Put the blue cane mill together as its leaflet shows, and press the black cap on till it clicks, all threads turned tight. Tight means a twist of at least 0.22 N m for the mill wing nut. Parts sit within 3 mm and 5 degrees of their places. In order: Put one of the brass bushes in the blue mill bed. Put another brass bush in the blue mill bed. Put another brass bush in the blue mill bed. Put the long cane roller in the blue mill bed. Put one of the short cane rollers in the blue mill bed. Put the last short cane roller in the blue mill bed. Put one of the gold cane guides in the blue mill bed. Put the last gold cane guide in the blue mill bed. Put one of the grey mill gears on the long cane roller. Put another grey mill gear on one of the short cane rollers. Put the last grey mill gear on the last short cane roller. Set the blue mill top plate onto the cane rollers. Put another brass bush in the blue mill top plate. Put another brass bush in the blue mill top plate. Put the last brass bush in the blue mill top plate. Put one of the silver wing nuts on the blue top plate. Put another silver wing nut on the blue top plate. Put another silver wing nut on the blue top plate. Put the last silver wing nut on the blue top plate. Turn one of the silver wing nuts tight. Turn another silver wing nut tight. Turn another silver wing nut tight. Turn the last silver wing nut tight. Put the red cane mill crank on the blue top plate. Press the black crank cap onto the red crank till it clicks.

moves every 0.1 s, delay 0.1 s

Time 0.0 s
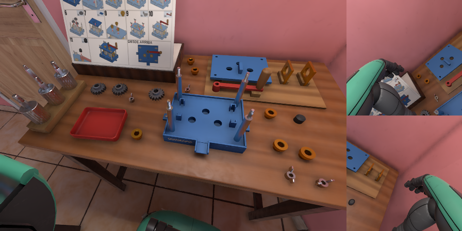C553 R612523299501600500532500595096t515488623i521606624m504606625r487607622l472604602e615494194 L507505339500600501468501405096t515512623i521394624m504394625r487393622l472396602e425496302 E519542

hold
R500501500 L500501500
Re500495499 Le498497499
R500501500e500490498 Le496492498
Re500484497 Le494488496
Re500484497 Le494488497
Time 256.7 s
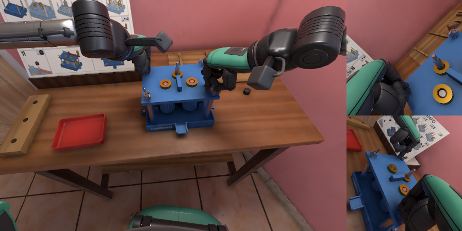C555 R523571322487598512430483569000t521544580i518546624m506543575r490540566l478539559e617517255 L480570340504598517483517403000t521456580i517452625m506457575r490460566l478461560e392521282 E506546

R503499507i499506502
R505499507 L495500503i498492501
R506499507
R506500507i498507502
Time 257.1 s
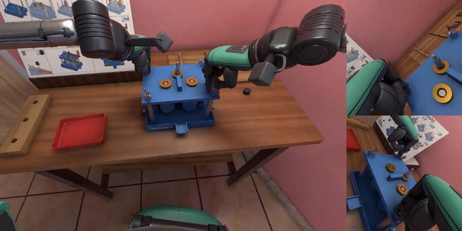C555 R524571324487598511429483569000t521544580i518546624m506543575r490540566l478539559e617518255 L480570340504598517483518403000t521456580i517451625m506457575r490460566l478461560e392521282 E506546

R505500506i498507502 Li498492501
hold
R504500505501501499500
hold
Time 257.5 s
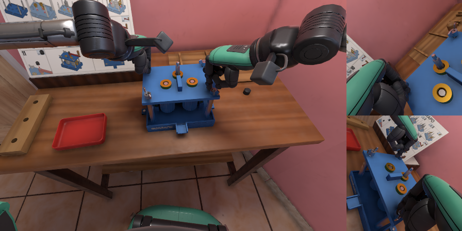C555 R524571324487598511429483569000t521544580i517547624m506543575r490540566l478539559e618518255 L480570340504598517483518403000t521456580i517451625m506457575r490460566l478461560e392521282 E506546

Ri499507502 Li498492501
hold
R502499503e500496499 L498499505
R499498499i498507502 L502496506i498491501
R496493498 L504490506
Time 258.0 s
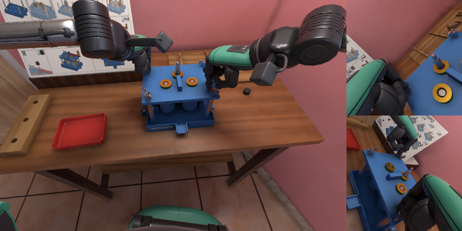C555 R525571324487598512430482569000t521544580i518548625m506543575r490540566l478539559e618517255 L480570340504598517483518403000t521456580i517451625m506457575r490460566l478461560e392521282 E506546

R497487497i499503501 L503482504
R498479499i500497499 L501477498500502500500i499497501
R499474503500501500500i501494498 L500475491500506500500i500503499e494490492
R500477516500503500500 L500480484500511500500i501505499
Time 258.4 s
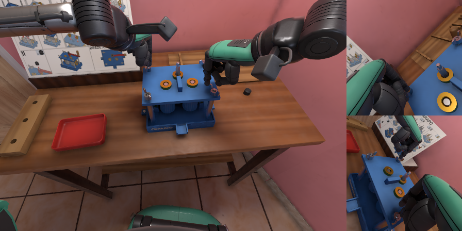C555 R523566323487598512430482569000t521544580i516553626m506543575r490540566l478539559e617515254 L481564341503598517482517403000t521456580i516446626m506457575r490460566l478461560e393519282 E506546

R501484534500506500500e487489516 L500487478500516500500i501505499
R501493547500508500500i500497499e483490522 L500494474500518500500
R501499550500509500500 L500498471500519499500
R502503544500508500500 L500501470500519499500
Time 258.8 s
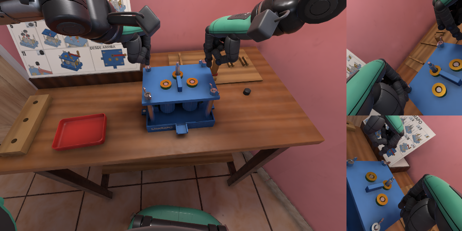C555 R524559332488598513434483573000t521544580i517548624m506543575r490540566l478539559e613511260 L481559335506598517467517407000t521456580i517451625m506457575r490460566l478461560e387518276 E506546

R502502535500507500500 L500501470500519500500
R501501523501505500500 L501501472500519500500
R500500511i500501500 L501501475499519500500
L500500482499514499500
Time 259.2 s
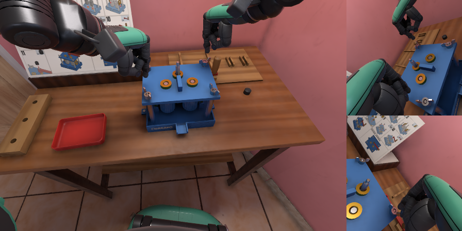C555 R525560349490599513442483580000t521544580i517546624m506543575r490540566l478539559e607511267 L481559321510598515441518422000t521456580i517452625m506457575r490460566l478461560e381521267 E506546

Ri500499500 L500500491499507499500
Ri500499500
R501500500i500499500
Ri500501500
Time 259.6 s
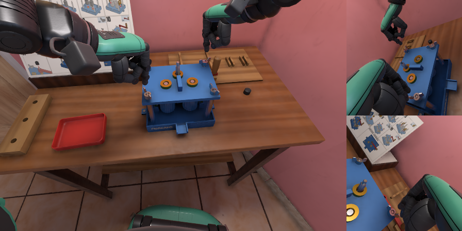C555 R525560350490598514443483580000t521544580i517547624m506543575r490540566l478539559e607511268 L482559316513598513431518430000t521456580i517452625m506457575r490460566l478461560e379523263 E506546

R500500501i500502501 L500500501500500501500 B499500499
R500499504 L500500503 B496500499
R501499507 L501499506 B493500500
R501499508i499502501 L501499508 B490500500
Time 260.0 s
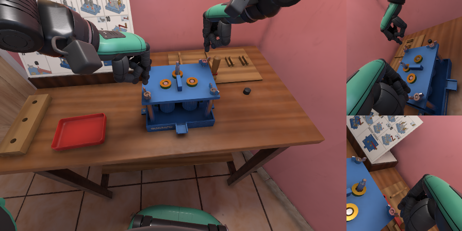C555 R525560351490598514443483580000t521544580i518546624m506543575r490540566l478539559e606512267 L482559317512599512431517430000t521456580i517452625m506457575r490460566l478461560e379522264 E506546

R501499509 L501499510 B488500500
R501500510 L501500511 B487500500
R501500509e495497505 L501499509 B489500500
R501500507e496498503 L501500507 B492500500
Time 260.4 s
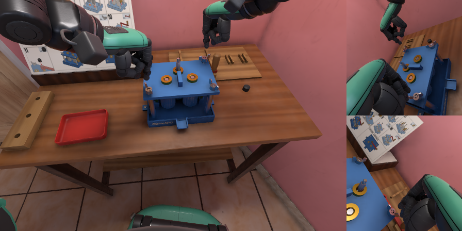C555 R525560355490598514443483580000t521544580i517548625m506543575r490540566l478539559e605512270 L482559321512599512431517430000t521456580i517452625m506457575r490460566l478461560e381522266 E506546

R501499505 Le500497501
hold
L500499501
hold
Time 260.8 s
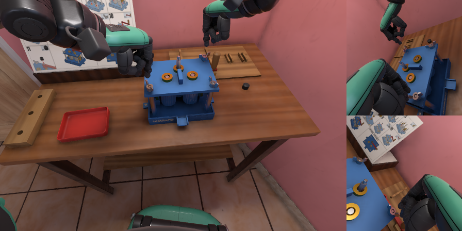C555 R526560357490598514443483580000t521544580i517548625m506543575r490540566l478539559e604512271 L482559323512599512431517430000t521456580i517452625m506457575r490460566l478461560e381521267 E506546

hold
R500499500 L499500500
L498500501
hold
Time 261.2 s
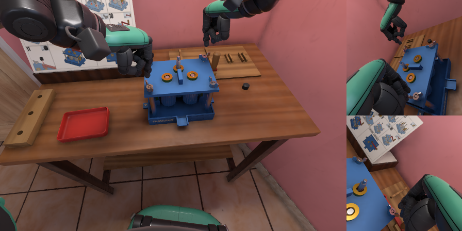C555 R526560357490598514443483580000t521544580i517548625m506543575r490540566l478539559e604512271 L482559323512599512431517430000t521456580i517452625m506457575r490460566l478461560e381521267 E506546

hold
hold
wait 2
R499506507 L506507503
R498513513 L512514506
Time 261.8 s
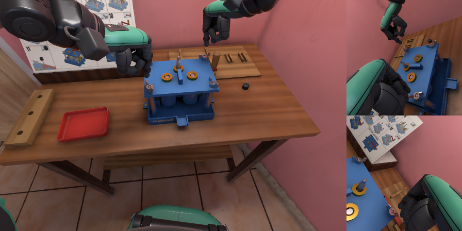C555 R526560357490598514443483580000t521544580i517548625m506543575r490540566l478539559e604512271 L482559323512599512431517430000t521456580i517452625m506457575r490460566l478461560e381521267 E506546

R498517514 L513517506
R500516511 L509516504
R500514505 L504514502
R501512501 L501512499
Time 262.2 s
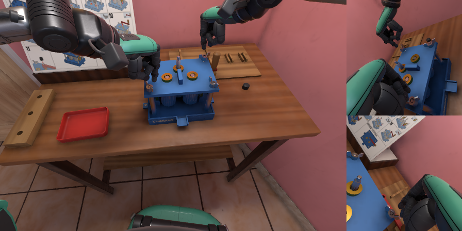C555 R525566362490599514443483580000t521544580i517548625m506543575r490540566l478539559e601515274 L486565325512599512431517430000t521456580i517452625m506457575r490460566l478461560e384522271 E506546

R505507498 L501508494
R510503498 L501503489
R511500497 L499500488
R510499494 L497499488
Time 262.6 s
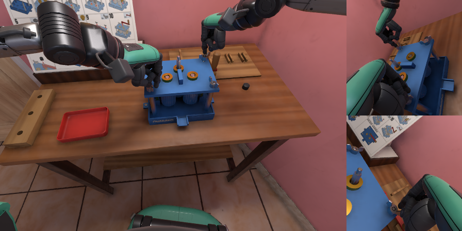C555 R526570362490599514443483580000t521544580i517548625m506543575r490540566l478539559e602517273 L487569324512599512431517430000t521456580i517452625m506457575r490460566l478461560e384523272 E506546

R508499491 L493500491
R505500489i500498500e507495492 L491500493i500501500
R502500488i500498499e506495493 L489500495i500502499
R499499488i501496499 L488500498i500503499
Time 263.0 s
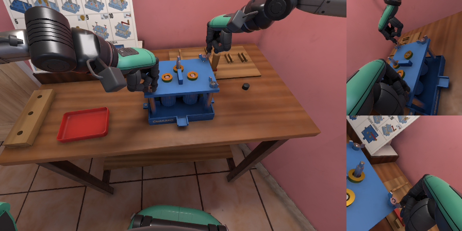C555 R530570359490598514443482580000t521544580i517552626m506543575r490540566l478539559e605517270 L484569320512598512431517430000t521456580i517449626m506457575r490460566l478461560e381524268 E506546

R495501488i501497499 L487501501i500503499
R492499489 L487499505
R489499491i500497499 L488499508i500501500
R487499493i500496499 L491499511i500501500
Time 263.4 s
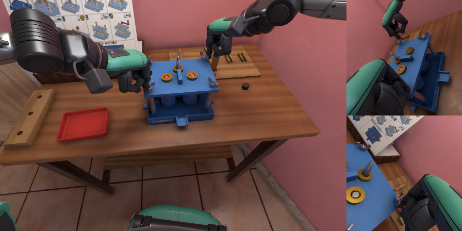C555 R529570356490598514443482580000t521544580i517549625m506543575r490540566l478539559e606515269 L480569319512598512431517430000t521456580i517452625m506457575r490460566l478461560e379525263 E506546

R485500497 L494500513
R486500501 L497500514i500499500
R487500505i500501500 L502500513
R490500508 L505500511i500498501
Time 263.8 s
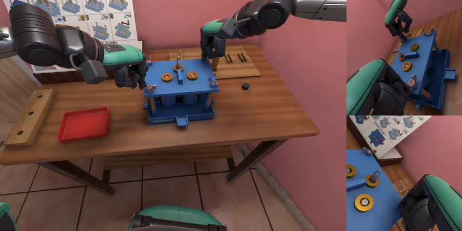C555 R524570354490598514443483580000t521544580i518544623m506543575r490540566l478539559e605515271 L477569324512599512431517430000t521456580i518456623m506457575r490460566l478461560e379526264 E506546

R493500510 L509500508i499495502
R497500511 L510500506
R501500512i499504502 L512500503i499496501e506496511
R504500513i499505502 L513500500i499495502e506493510
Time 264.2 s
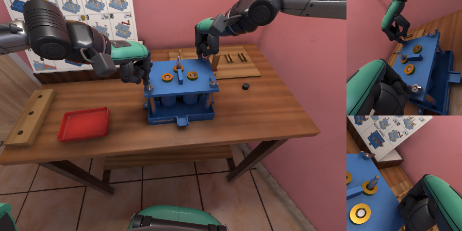C555 R521570357490598514443483580000t521544580i518542622m506543575r490540566l478539559e602515274 L480569328512599512431517430000t521456580i518455624m506457575r490460566l478461560e381525268 E506546

R507500512i499505502 L513500496e506496509
R510500510i499506502e499499500 L512499493e504498507
R513500507i498508502 L510500490i499495501
R514499504i499505502 L508500488
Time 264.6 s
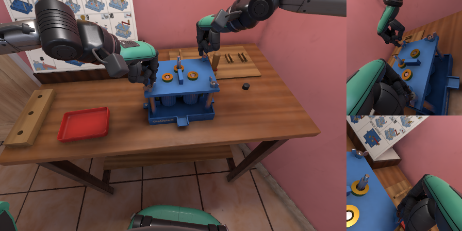C555 R523570361490599514443483580000t521543580i518544623m506543575r490540566l478539559e601516275 L484569327512599512431517430000t521456580i517453624m506457575r490460566l478461560e384523271 E506546

R514500500i499505501 L505500486
R514500497 L501500486i499497501
R512500494i499502501 L497500486i499497501
R509500491i500498500 L494500488i500499500
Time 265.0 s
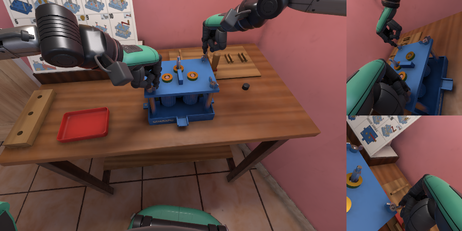C555 R527570362490598514443483580000t521544580i517552626m506543575r490540566l478539559e603516273 L486569323512598512431517430000t521456580i517450625m506457575r490460566l478461560e383523271 E506546

R505499488i501496499 L491500491
R501500487i501492498 L489500495i500502499
R497500486 L488500499i500505499
R494500487i501493498 L487499502
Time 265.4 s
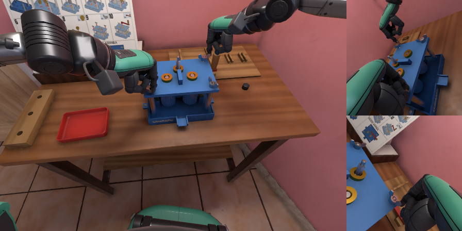C555 R531570358490598514443482580000t521544580i516554626m506543575r490540566l478539559e606517270 L483569319512598512431517430000t521456580i516444626m506457575r490460566l478461560e380525266 E506546

R491500489i501496498 L486499507i501506498
R488500492i501495498 L485499512
R485500495 L489500513i501505499
R485500498i500497499 L493500514i499498501
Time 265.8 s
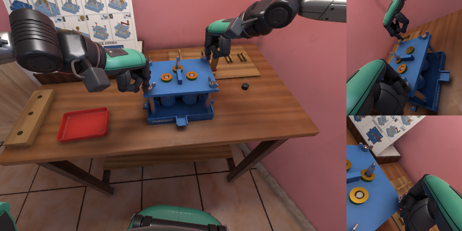C555 R528570354490598514443482580000t521544580i517548624m506543575r490540566l478539559e606516269 L479569321512599512431517430000t521456580i517451625m506457575r490460566l478461560e378525263 E506546

R487500502i499502501e492496507 L498500513i499498501
R489500505i499502501e491495508 L502500513i499500500e503497507
R491500508i500501500 L505500511i500501500
R492499510i500499499 L508500509i499500500
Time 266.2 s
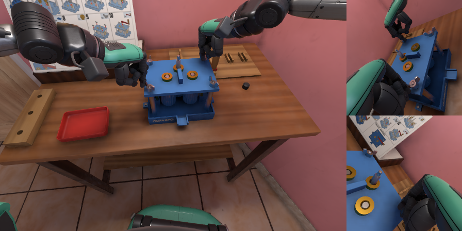C555 R523570354490598514443483580000t521544580i518545624m506543575r490540566l478539559e604514272 L478569325512599512431517430000t521456580i518455624m506457575r490460566l478461560e379525265 E506546

R497501512 L511501506i499497501
R500500513 L512500503i499498501
R505500513i499502501 L513500499
R508500511 L513500496i499497501
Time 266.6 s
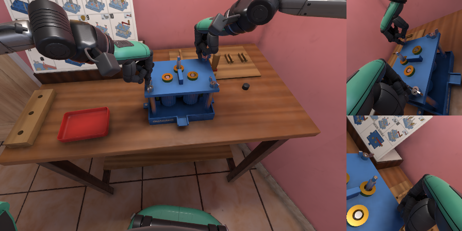C555 R521570359490598514443483580000t521544580i518541621m506543575r490540566l478539559e601515274 L482569328512599512431517430000t521456580i518456623m506457575r490460566l478461560e382524269 E506546

R511500509i500501501 L513500492i499495502
R512500507 L510500490i499496501
R511500505i500501500 L507500492i499497501
hold
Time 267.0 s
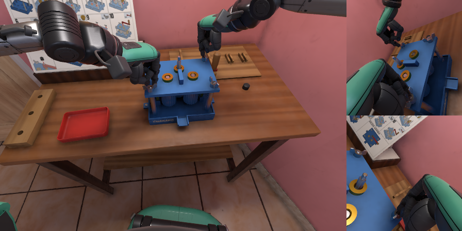C555 R524570362490598514443483580000t521544580i519540621m506543575r490540566l478539559e601516275 L485569326512598512431517430000t521456580i517452625m506457575r490460566l478461560e384524272 E506546

Li499498501
hold
Ri499501501 Li500501500
hold
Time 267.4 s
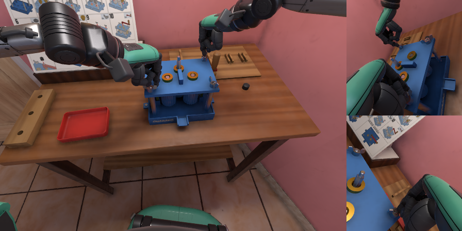C555 R525570362490598514443483580000t521544580i519540620m506543575r490540566l478539559e601517275 L486569325512598512431517430000t521456580i517450625m506457575r490460566l478461560e384524272 E506546

R506501501i500500501 L501500497
R511501501 L502500492i500502499
R515501499 L501500489i500502499
R517501497i500499499 L500500488
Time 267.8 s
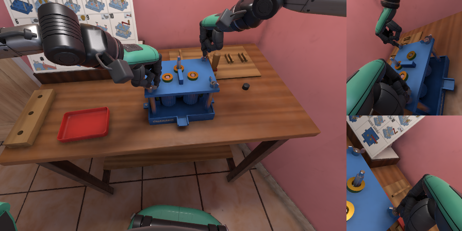C555 R525570362490598514443482580000t521544580i519539621m506543575r490540566l478539559e602517274 L486569324512598512431517430000t521456580i517449626m506457575r490460566l478461560e384524272 E506546

R514502493i500498499 L497500489
R508501489i500498499 L493500490i500504499
R502499486 L489499493i501505499
R498499486e504495495 L487499497
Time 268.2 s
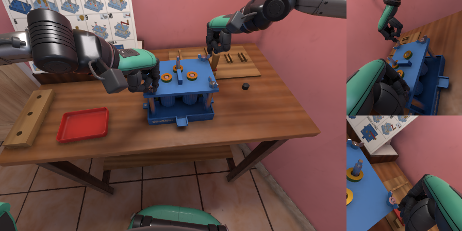C555 R530570360490598514443482580000t521544580i518543623m506543575r490540566l478539559e605517271 L485570319512598512431517430000t521456580i516447626m506457575r490460566l478461560e381524268 E506546

R495499487 L487500501
R493500489 L487500504i501508497
R491500491 L488500508i501507497
R488500493 L490500511i500505498
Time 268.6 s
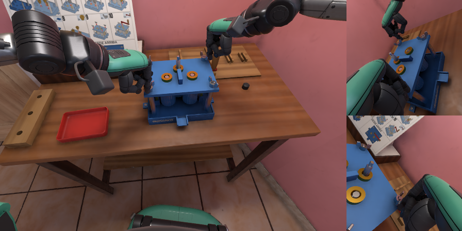C555 R529570356490598514443482580000t521544580i518544623m506543575r490540566l478539559e606516269 L481569319512598512431517430000t521456580i517450625m506457575r490460566l478461560e379525263 E506546

R486499496 L493500513i500503499
R487500500 L496500513
R488500504 L500500513
R490500508i499503501 L504500512i499500500
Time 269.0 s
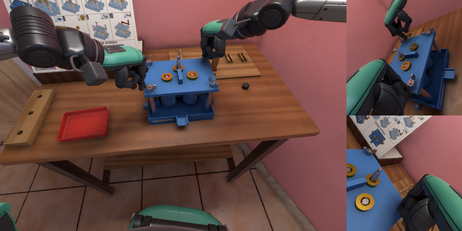C555 R524570353490598514443483580000t521544580i519539621m506543575r490540566l478539559e605515271 L478570324512599512431517430000t521457580i518458623m506457575r490460566l478461560e379526263 E506546

R493500511 L508500510i500499500e507494512
R496501511i499503501 L510500507i499498501
R500500511i499505502 L512499504
R503500511i499505502 L513500500i499497501
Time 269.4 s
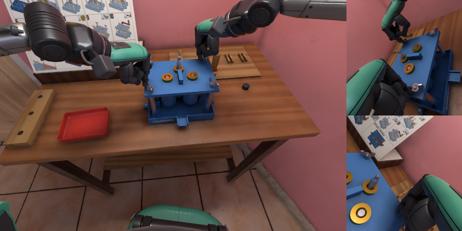C555 R521571357490598514443483580000t521544580i518542622m506543575r490540566l478539559e602515274 L480570328512599512431517430000t521457581i518458623m506457575r490460566l478461560e381524267 E506546

R507500511i499504502 L513500496i499497501
R509500510 L512500493i499496501
R511499507 L511500490i499496501
R512499503 L509500487i499495502
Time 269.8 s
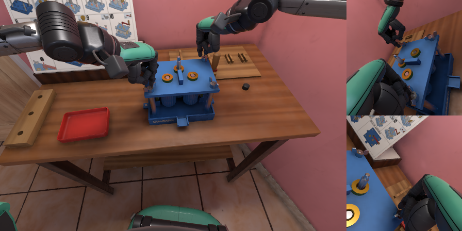C555 R523571361490599514443483580000t521544580i517548625m506543575r490540566l478539559e601517275 L484570327512599512431517430000t521456580i518455623m506457575r490460566l478461560e384524271 E506546

R513499500 L506500485
R514499498e507499494 L502500485i499495502
R512500495e508496492 L498500487
R510500492e508497492 L495500489
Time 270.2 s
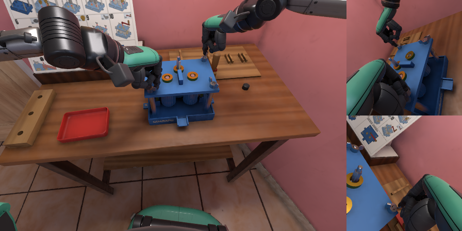C555 R527571362490598514443483580000t521544580i517549625m506543575r490540566l478539559e603517273 L487570323512598513431517430000t521456580i517450625m506457575r490460566l478461560e384524271 E506546

R507500489i500497499e508498492 L492499491i500504499
R503499487e507499493 L489500493i501506498
R499500487i501496499 L488500497i501507498
R495499487i501495499 L487500501i501507498
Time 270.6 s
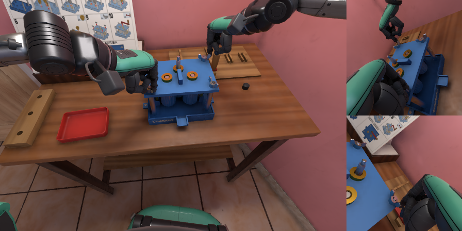C555 R530571358490598514443482580000t521544580i517550625m506543575r490540566l478539559e605516270 L484570319512598512431517430000t521456580i516445627m506457575r490460566l478461560e381525267 E506546

R492500489 L487500505i501509497
R489500490i501495498 L486500510
R487500494 L489500512i500503499
R486500497 L492499513i500502499
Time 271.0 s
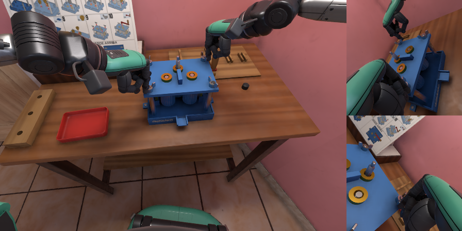C555 R528571354490598514443482580000t521544580i518547624m506543575r490540566l478539559e606516269 L479570320512599512431517430000t521456580i518454624m506457575r490460566l478461560e378526263 E506546

R486500501 L497499513
R487500504 L501500513i500499500
R490500507i499502501 L504500512i499497502
R493500510i499503502 L507500509i499495502
